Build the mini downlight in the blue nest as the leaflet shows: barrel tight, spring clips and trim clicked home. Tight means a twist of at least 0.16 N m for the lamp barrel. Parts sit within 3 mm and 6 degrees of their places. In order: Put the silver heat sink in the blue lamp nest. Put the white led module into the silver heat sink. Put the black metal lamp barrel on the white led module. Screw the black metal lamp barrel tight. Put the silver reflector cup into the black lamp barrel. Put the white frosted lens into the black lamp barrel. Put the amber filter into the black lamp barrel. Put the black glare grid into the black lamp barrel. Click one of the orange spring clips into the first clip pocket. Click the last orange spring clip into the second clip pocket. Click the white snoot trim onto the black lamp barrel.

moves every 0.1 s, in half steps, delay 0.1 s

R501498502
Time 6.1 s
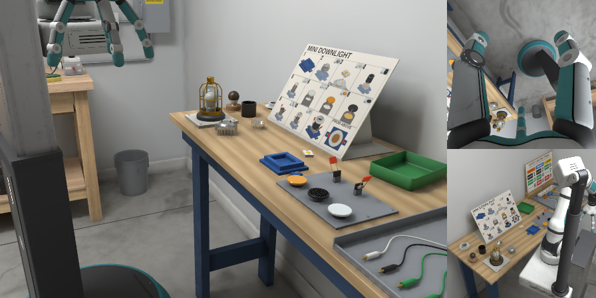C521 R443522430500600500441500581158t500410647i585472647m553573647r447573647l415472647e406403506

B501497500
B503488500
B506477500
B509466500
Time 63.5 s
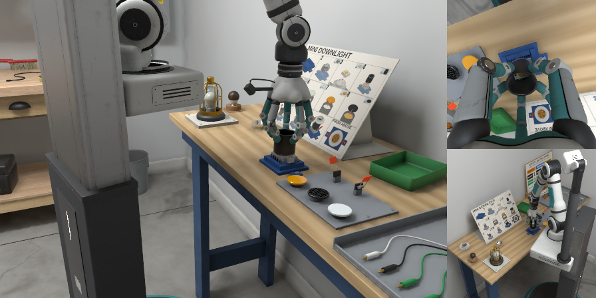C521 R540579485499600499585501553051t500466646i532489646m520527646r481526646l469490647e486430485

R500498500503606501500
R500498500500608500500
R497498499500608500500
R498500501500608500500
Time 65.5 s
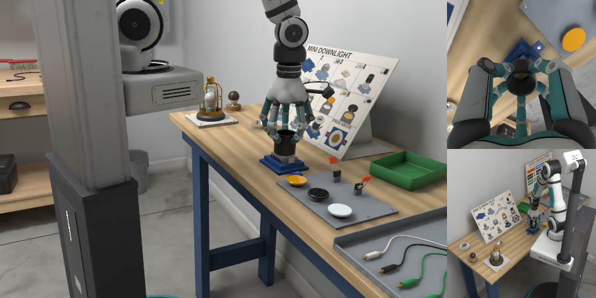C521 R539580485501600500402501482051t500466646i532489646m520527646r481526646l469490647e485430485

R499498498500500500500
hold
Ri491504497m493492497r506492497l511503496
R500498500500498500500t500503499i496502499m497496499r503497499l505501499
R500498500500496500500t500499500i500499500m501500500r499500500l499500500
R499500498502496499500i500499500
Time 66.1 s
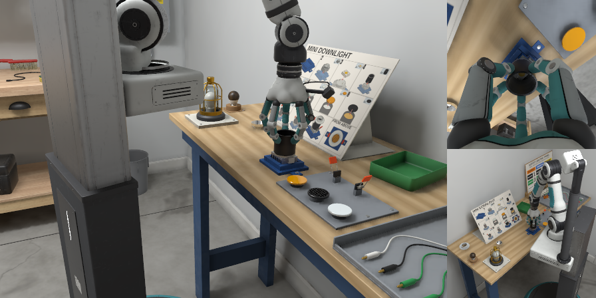C521 R539579485501600500402501480052t500466646i533489647m521528647r480527647l468489647e486430485

R499500498502496499500t500499500i501500500m500500499r499500500
R500498500500496500500t500499500i501500500m500501500r500501500l499500500
R500498500500494500500t500498500i502499500m501502500r499502500l498499500
R499500498500474500500t500497500i502499500m501502500l497499500
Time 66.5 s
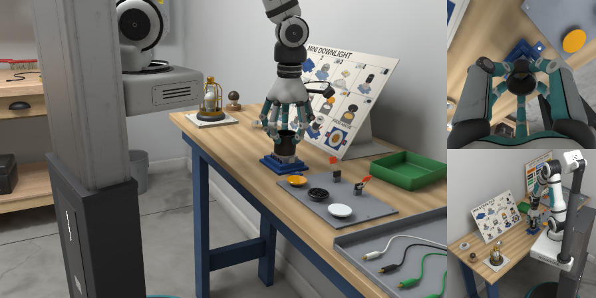C521 R540579485501600501403501477056t500464646i534488647m522529647r479528647l467489647e485430485

R497500499500448500500t500499500m501502500l498499500
R497498499500424500500r499501500l498499500
R497498499500406500500t500499500r499501500l498499500
R499500498500398500500t500499500r499501500
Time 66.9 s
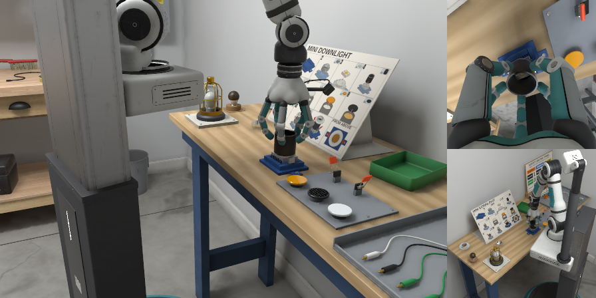C521 R539579485500600501428501431059t500463646i536488647m523531647r478530647l464488647e486430485

R500500500502396499500l499500499
R500498500502394499500i501500500r500501500
R499498498500394500500
R499500498500396500500
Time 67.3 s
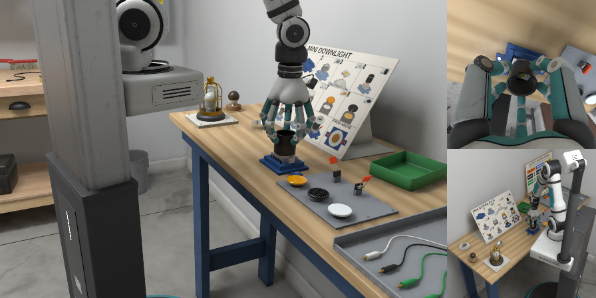C521 R540579485500600501498501400061t500462646i536488647m523531647r478531647l463488646e486430485

R497500499500396500500
R497498499500396500500
R497498499502396499500
R500500500502394499500
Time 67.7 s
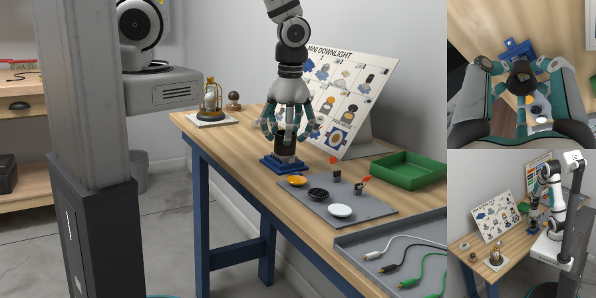C521 R539579485499600501569501428061t500462646i537488647m523531647r478531647l463488646e486430485

R500500500500392500500
R500498500500390500500
R499498498500390500500
R499500498500390500500
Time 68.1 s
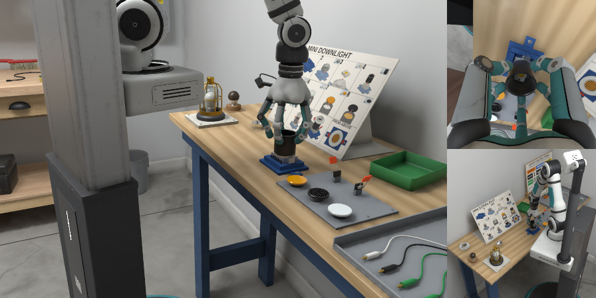C521 R540579485499600500600501501061t500462646i537488647m523531647r478531647l463488646e486430485

R499500498500392500500
R500498500500396500500
R498498501500396500500
R498500501502394499500
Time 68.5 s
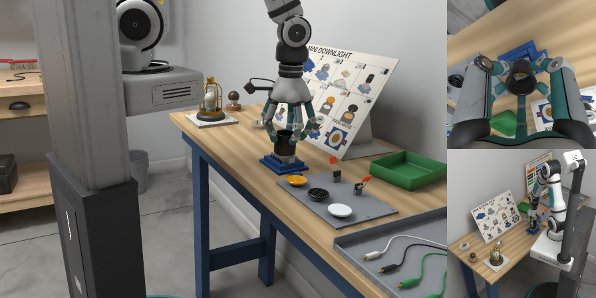C521 R540579485499600499569501572061t500462646i537488647m523531647r478531647l463488646e486430485

R497500499502394499500
R499498498500396500500
R499498498499396498500
R499498498499396498500
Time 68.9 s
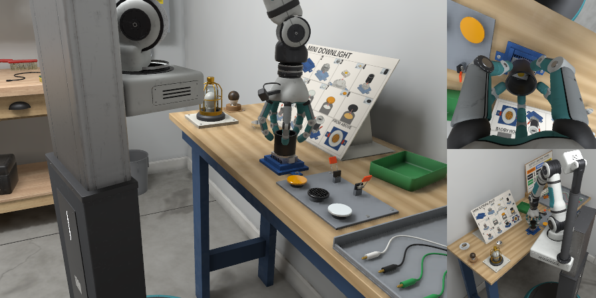C521 R540580485500600499498501600061t500462646i537488647m523531647r478531647l463488646e486430485

R497498499500396500500
R500498500500396500500
R500500500500396500500
R499500498500396500500
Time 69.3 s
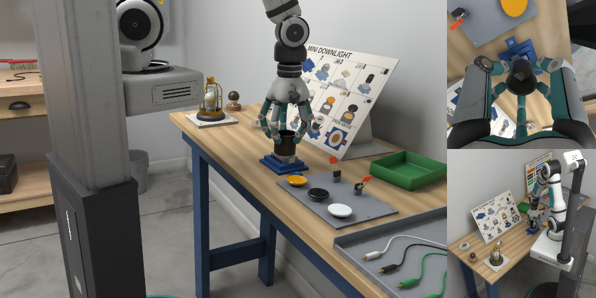C521 R540579485500600499428501569061t500462646i537488647m523531647r478531647l463488646e486430485

R499500498502408499500
R499498498502424499500
R497498499500452500500
hold
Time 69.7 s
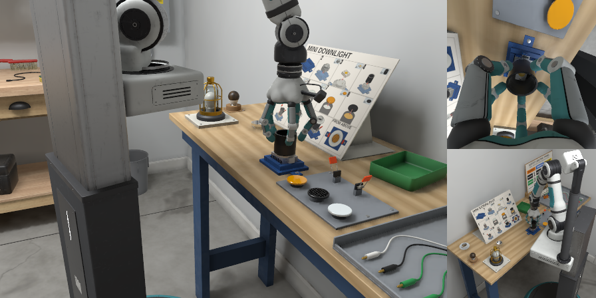C521 R539580485501600500402501521061t500462646i537488647m523531647r478531647l463488646e486430485

hold
Ri499501500m499499500r501499500
R500498500500504500500t500504500i496502500m497496500r503496500l503501500
R500498500500506500500i495502500m497495500r503495500l504501500
R499500498500510500500t500504500i495502500m497495500r503495500
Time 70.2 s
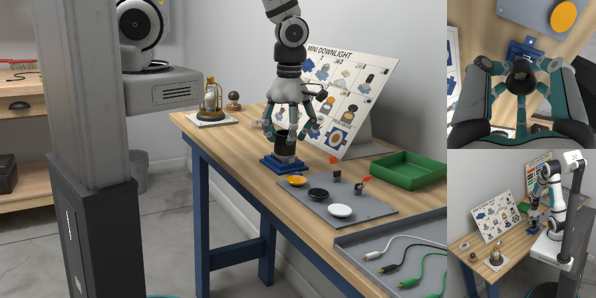C521 R539579485501600500402501521056t500464646i535489647m521529647r479529647l464488646e485430485

R499500498500530500500t500505501i499500500m499499500r503495500l504501501
R500500500500556500500t500499500r500499499l504502500
R500500500500582500500l505502500
R499500498500598500500t500504498i496502498m497496498r503496498l502501499
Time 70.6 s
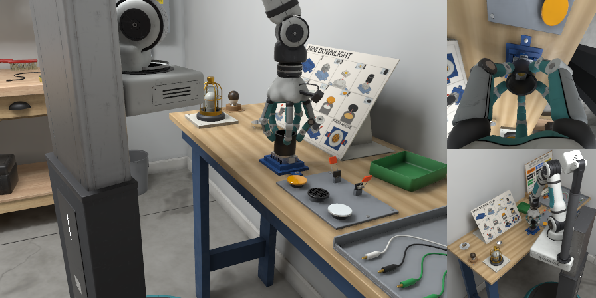C521 R540579485500600500413501549053t500465647i534488647m521528647r480527647l468490647e486430485

R497500499500602500500t500509498i491504497m494492497r506492497l507502497
R497500499500604500500t500512497i487505495m491488495r509488495l511503495
R499498498500606500500i486505495m491488495r509487495l513504495
R500498500500606500500t500511496
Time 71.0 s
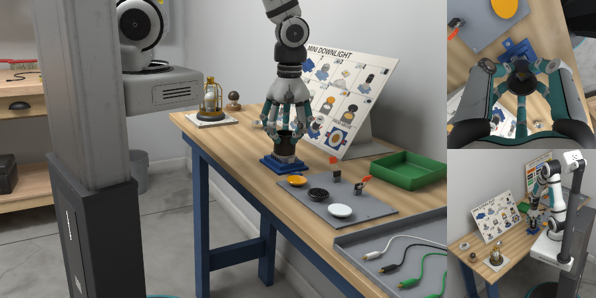C521 R539580485500600499472501596050t500467647i533489647m520527647r481526646l469490646e486430485

R500500500500606500500
R498498501500604500500
R497498499500604500500
R499500498501606502500
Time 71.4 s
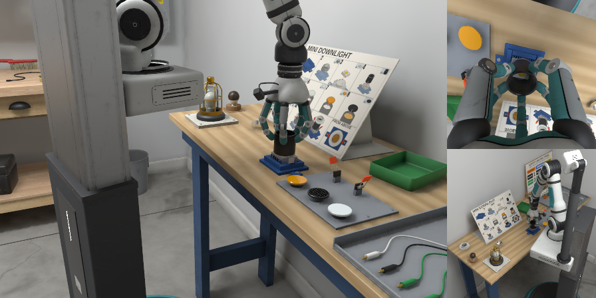C521 R539580485500600499548501588050t500467647i532489647m520527647r481526647l469491646e486430485

R500500500501606502500
R498500501500606500500
R498500501500606500500
R498500501500608500500
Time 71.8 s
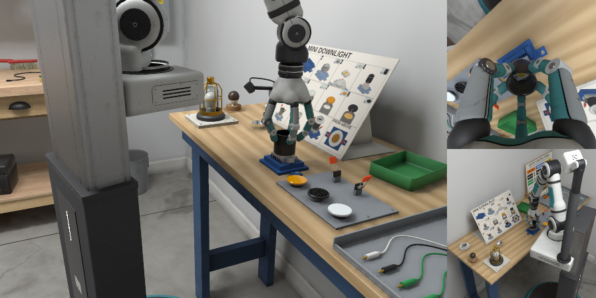C521 R539580485499600500596501527050t500467647i532489647m520527647r481526647l469491646e486430485

R500500500500610500500
R500500500500608500500
R500500500502606499500
R500500500502604499500
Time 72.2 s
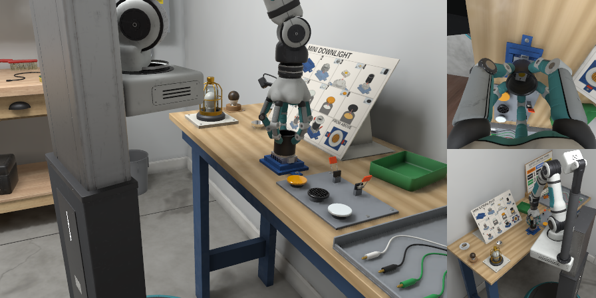C521 R539580485499600500586501449050t500467647i532489647m519527647r481526647l469491646e486430485

R500500500500604500500i488506495l511503496
R500500500500606500500
R500500500502606499500
R500500500502606499500
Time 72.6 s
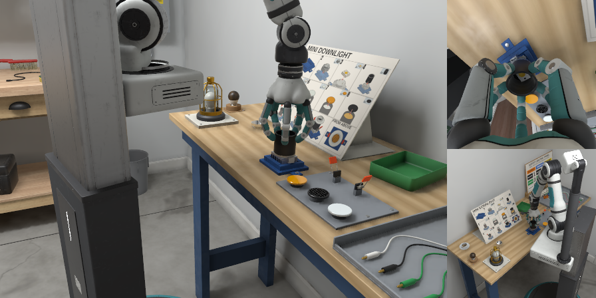C521 R539580485499600501525501403050t500467647i532489647m519527647r481526647l469490646e486430485

R500500500500606500500
R500500500500606500500
R500500500500604500500
R500500500500604500500
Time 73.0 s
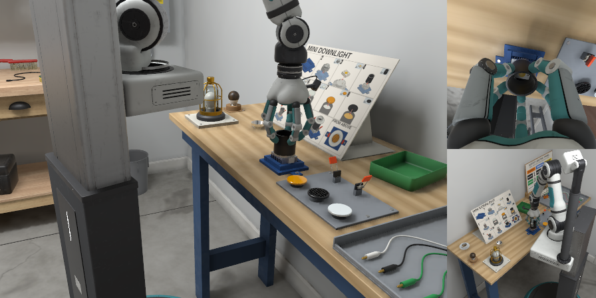C521 R539580485500600501448501414050t500467647i532489647m519527647r481526647l469490646e486430485

R500498500500604500500
R500498500499590498500
R499500498499572498500
R499500498500544500500i487504496r510487494l511504496
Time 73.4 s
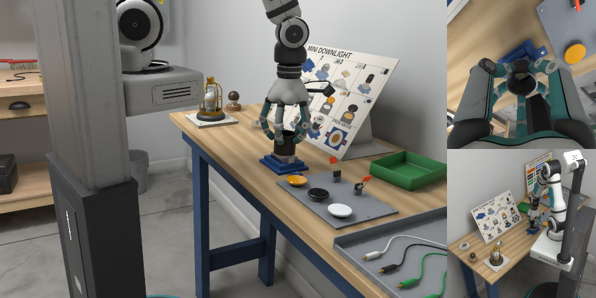C521 R539580485501600500405501468050t500467647i532489646m519527647r481526647l469490646e486430485

R500498500500518500500
hold
hold
R499500498502498499500t500509497i489504496m493490496r508489495l509503497
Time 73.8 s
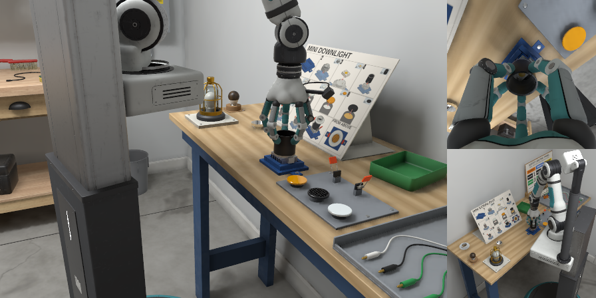C521 R539580485501600500402501482050t500467647i532489647m520527647r481526647l469491646e486430485

R499500498502496499500t500504499i495502499m497496499r503495498l504501499
R499498498500494500500t500499500i501500500m501500500r500500501l499500500
Rm501500500r500501500
R500500500500496500500t500499500m501500500
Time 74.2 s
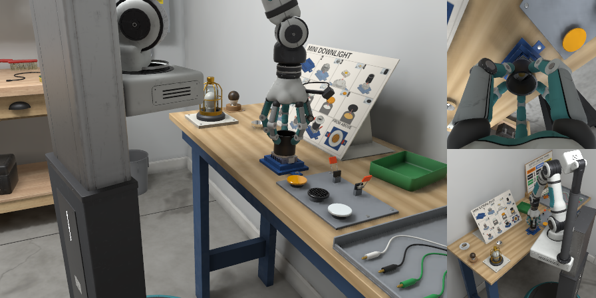C521 R539580485501600500402501479053t500466647i534489647m520528647r480527648l468490647e486430485

R500500500500490500500i501500500m501500500r500501500l499500500
R499500498500466500500t500498500i502499500m501502500r499502500l498499500
R499500498500440500500t500496499i504498499m503504499r497505499l496499499
R499500498502420499500i503499500m502503499r497504499l496498500
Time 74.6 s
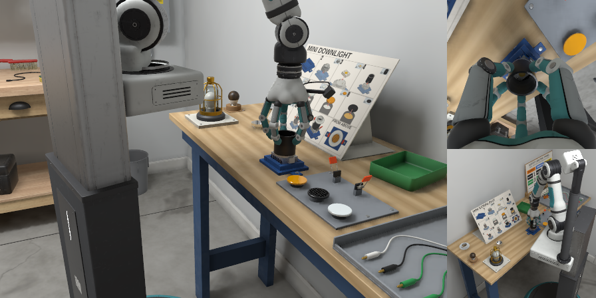C521 R539580485501600500408501462056t500464647i535488647m521530648r479529648l466490647e486430485

R500498500502406499500t500498500i501500500m501501499r498502499l498499500
R499498498500398500500
R499498498500396500500
R497500499500398500500
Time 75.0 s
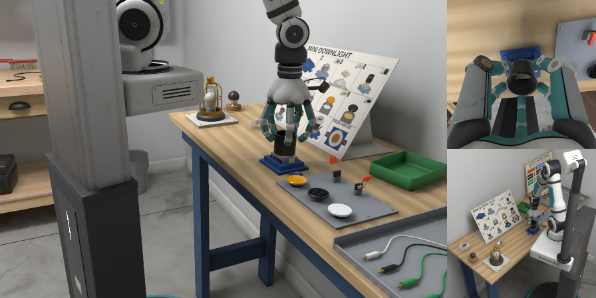C521 R540580485500600501455501411062t500461647i537488647m523532646r477532646l464489646e486430485

R498500501500398500500
R498500501502396499500
R499498498502394499500
R499498498500400500500
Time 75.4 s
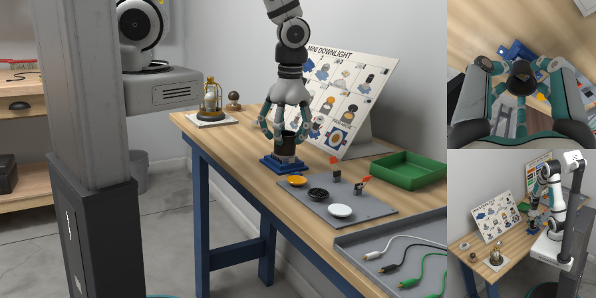C521 R539580485500600501530502405062t500461647i537488647m523532646r477532646l464489646e486431485

R499498498500414500500
R497500499500438500500
R499500498500470500500
R500500500500492500500
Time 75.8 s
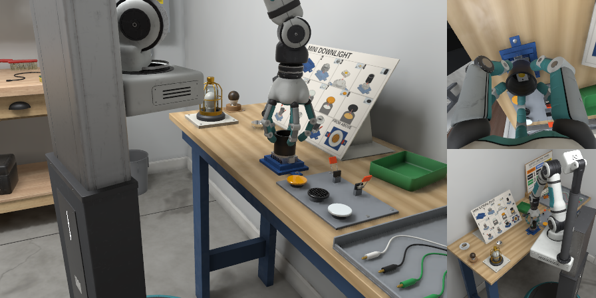C521 R539580485499600501576501435062t500461647i537488647m523532646r477532646l464489646e487431485

hold
hold
R497498499500502500500t500504500i497501500m499498500r501498500l502500500
R497498499500504500500t500506500i494502500m497496500r503497500l505501500
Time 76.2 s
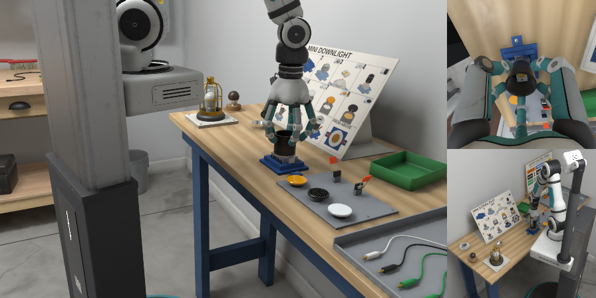C521 R540580485499600501577501436061t500462647i536488647m523531646r477531646l464489646e487431485

R499498498500504500500r503497500
R499500498500508500500t500506499i494502499m497496500r503497500l504501500
R500500500500526500500t500501500i497501500m497496500r502496500l499500500
R500500500500550500500t500502499i497501499m499498499r501498499l503501499
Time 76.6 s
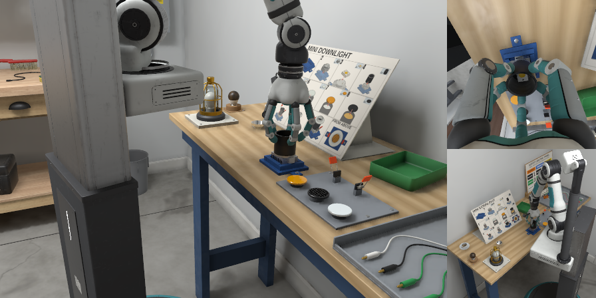C521 R539580485499600501570501428053t500467647i532489647m520528647r480529647l467489647e487431485

R499500498500574500500t500506498i492503497m496495497r504494497l508502497
R497500499500590500500t500510496i488505495m493492496r507490496l513504495
R497500499500598500500t500510496i488505495m492491496r507490496l514504495
R499498498500600500500i488505495r506489496
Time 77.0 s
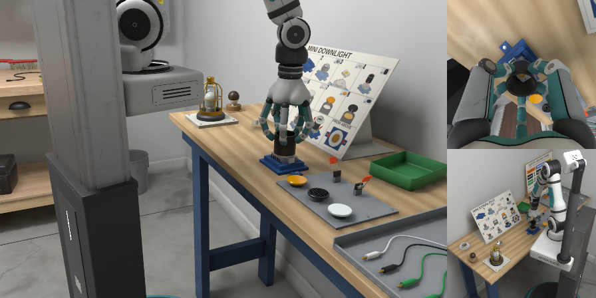C521 R539580485499600501514501401051t500468646i531490647m520527646r480528646l468490646e487431485

R499498498500598500500
R499500498500594500500l512503496
R497498499500580500500
R497498499500560500500
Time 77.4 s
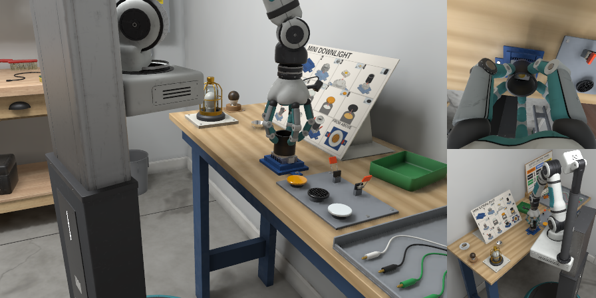C521 R539580485500600501449501414051t500468646i530489646m521527646r481529646l468490646e486430485

R500500500500534500500
hold
Ri489507495m490492496r504487496l513501496
R497498499
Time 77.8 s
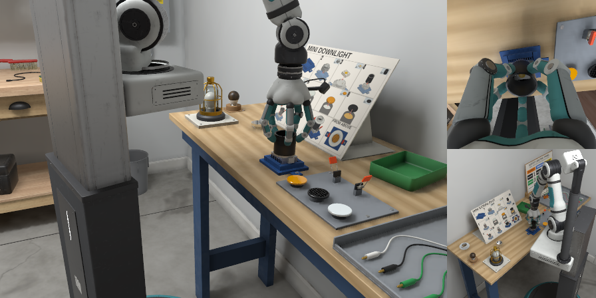C521 R540580485500600501437501422051t500468646i530489646m521526646r482529646l468491646e486431485

R497498499500504500500
R497498499500510500500
R499498498500514500500i489508495m489493495r503487495l513500495
R499498498500512500500
hold
